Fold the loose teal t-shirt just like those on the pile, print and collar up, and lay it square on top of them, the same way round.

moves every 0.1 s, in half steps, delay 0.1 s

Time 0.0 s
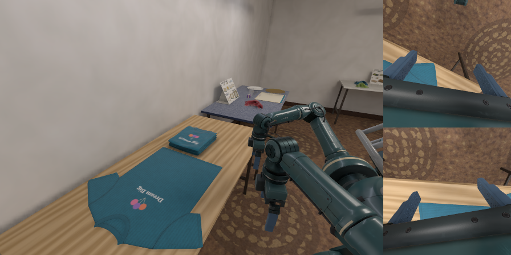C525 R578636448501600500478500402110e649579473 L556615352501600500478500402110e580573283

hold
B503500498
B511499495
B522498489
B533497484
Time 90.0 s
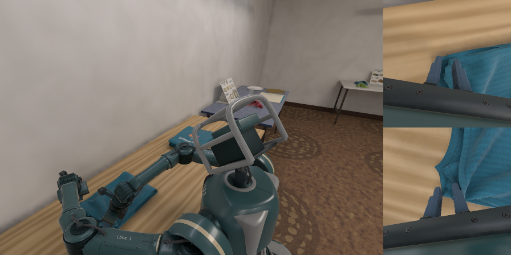C525 R412675386452588506513500599021e491617436 L363675417472587541582500557022e425624336

R502456502500500500506 L504456500500496500506
R505456511500504498500 L509454507500496500500
R508454521500506496504 L515454513500496500504
R511450529499506494500 L520450520500496500500
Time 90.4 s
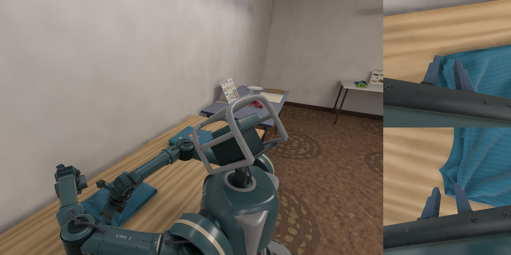C525 R413665386452587506513500599027e492612436 L363665417471587540581500559028e425619335

R511456527498506496500 L520456520500496500500
R510468523500504498500 L516468518
R505482513500502498500 L509482511500498500500
R501492506
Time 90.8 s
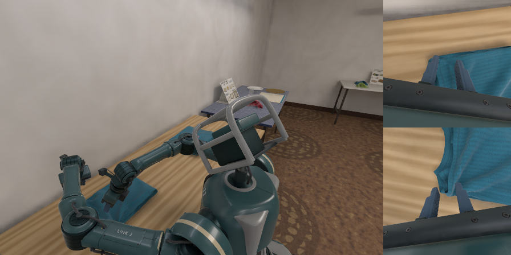C525 R415656392455589508517500599031e494607440 L367656421470587540579500561032e426615337

R500500502500500498503 L500498500500500500503
L500500500
hold
hold
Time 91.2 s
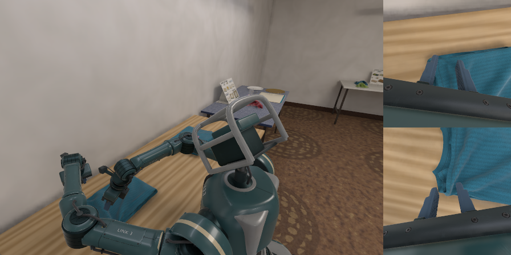C525 R415655393456589507517500599034e494607441 L368655422469587539579500562035e426614338

hold
B500498500
B500493500
B501485500
B502478500
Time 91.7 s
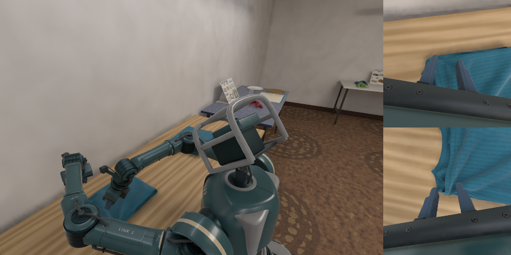C525 R416655394456589508517500599034e495607441 L369655423470587540579500562035e427614339

B502473500
B502469500
B502468500
B502468500
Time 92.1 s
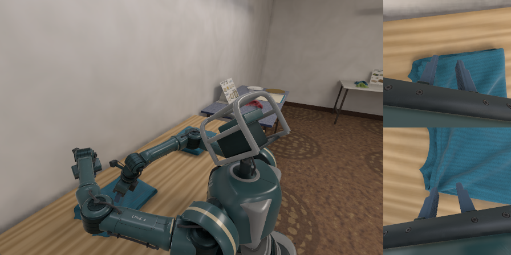C525 R422655405456589508517500599034e500607451 L375655434469587540579500561035e432614348

B502471500
B501475500
B501481500
B501489500
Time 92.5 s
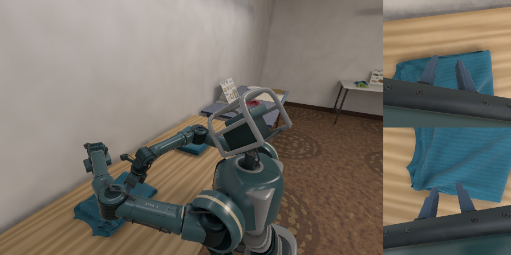C525 R429655416456589507517500599034e507607462 L381655444469587539579500561035e439614360

hold
hold
hold
hold
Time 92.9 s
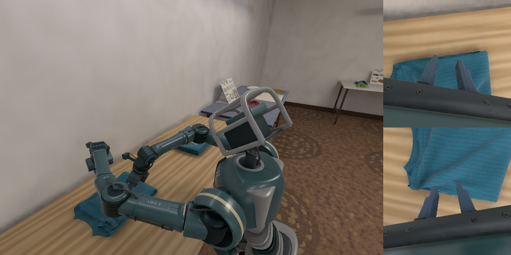C525 R429655417456589508517500599034e508607465 L382655446469587540579500562035e440614362

hold
hold
R505506513500502500500 L507506513500498500500
R512514525500504500505 L516514526500496500505
R518520538500506500500 L524522538500494500500
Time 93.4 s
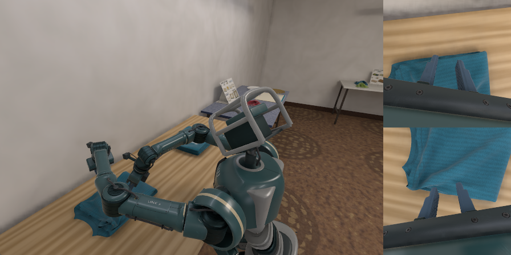C525 R430656419456589508518500598035e508607466 L383656447469587539578500562035e440614363

R522524544500508500504 L528524543500492500508
R522526546500508498500 L530526547498492500500
R522526546498508498503 L529526549498492500504
R524526546498508500500 L529526549500492498500
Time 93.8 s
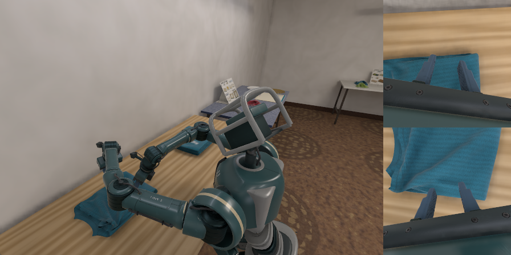C525 R435661428457590511523500597046e511608474 L389661457467587537575500567047e442616369

R524526548500508500504 L530524547500494500503
R524526548500508498500 L530526547500494500500
R524526546500508498504 L528526547500492500504
R522526546500508498500 L530526547500492500500
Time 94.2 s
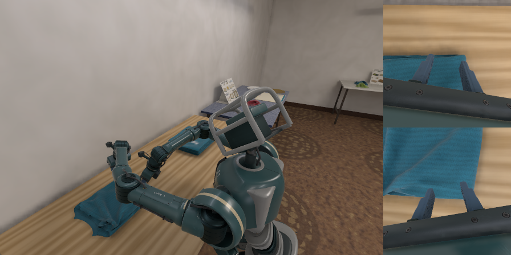C525 R440667439458590512529500596054e516610484 L396667468466587535571500570054e444618379

R522524546500508500500 L530524545500492500500
R517518536 L521518536500494500500
R512512523500504500500 L514512523
L507506511500498500500
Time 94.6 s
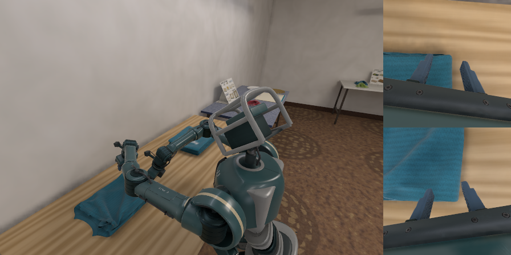C525 R444671447458590514533501594054e520612491 L401671476464587533567500574054e449620388

R502502502
hold
hold
R500514500 L500512500
R500528502500500500497 L500526500500500500497
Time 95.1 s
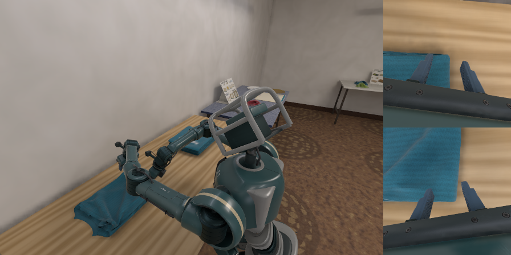C525 R445672448459590515534500594054e521612492 L401672477464587532567500575054e450620390

R498538502 L500540498
R498540502 L500542498500500500495
R500538502 L500538498
R500532502 L500532500
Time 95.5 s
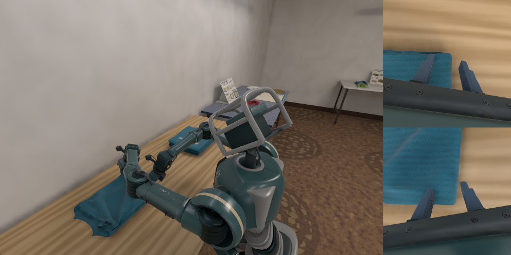C525 R444679448459590515534500594051e520616492 L402679477464587532567500575049e450624390

R500524500 L500526500
R502520500500500500497 L500520500
R502516500 L500516500
R500516500 L500514500
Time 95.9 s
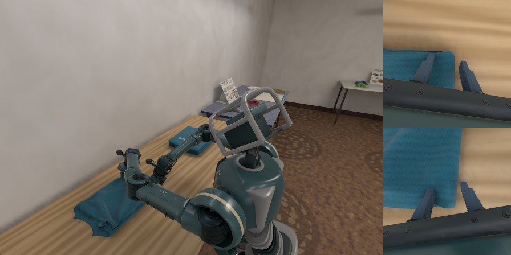C525 R444685448458590515534500594048e520619492 L401685477464587533567500575049e450627390

R500514500 L500512500
R500510502 L500510500
R502508502
hold
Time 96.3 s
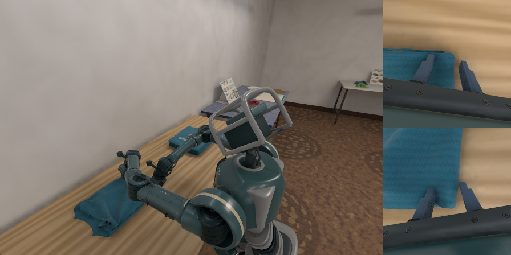C525 R444687448458590515534501594048e519620492 L402687477463587533567500575049e450628390

hold
R500508500500500498493 L500506500500500498493
hold
hold
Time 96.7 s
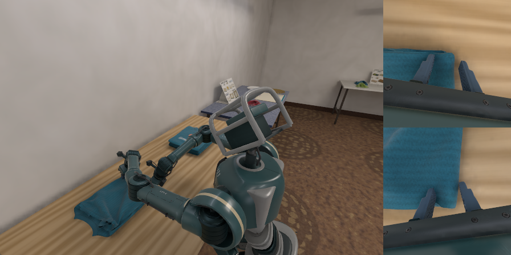C525 R444687448458590514534501594042e519621492 L401687477464587533567500575044e450628390

R502508504502500496497
hold
R502506504502500498500
R502506504502500498493 L500504502500500498492
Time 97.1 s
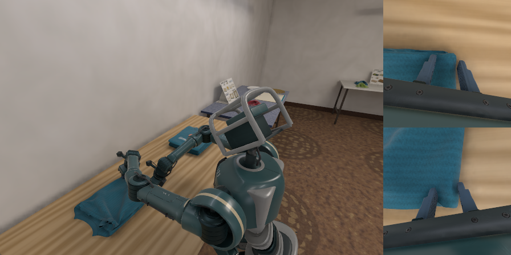C525 R444687448458590514534501594039e519621492 L401687477463587533567500575042e450628390

R502508504
hold
L502506502500502500497
hold
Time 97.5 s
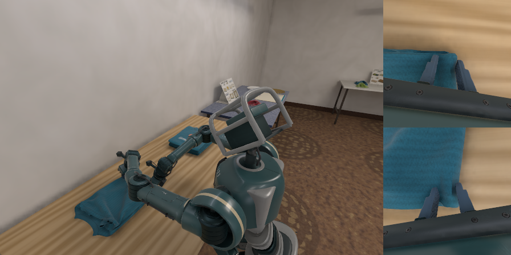C525 R444687448458590514534501594033e519621492 L401687477464587533567500575032e450628391

L502504500
hold
R502508504500500498490 L502506502500500498493
R502508504500500498490
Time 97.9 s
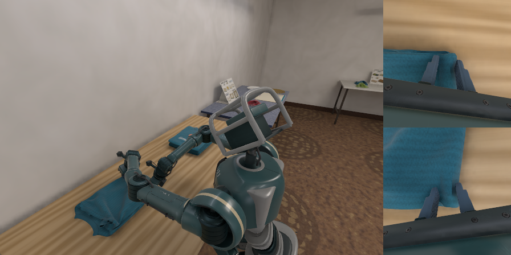C525 R444687448458590514534501594033e519621492 L401687477463587533567500574028e450628390

R502508504502500498495
L500504500
R500508502502500498490 L500504500500500498490
R500508502500500498490 L500506500500500498490
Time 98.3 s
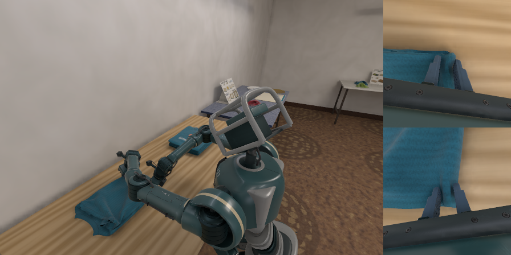C525 R444687448458590514534501594025e519621492 L401687477464587533567500574021e450628390

L500506500
R502508502
R502508502500500498492 L500506500500500500492
hold
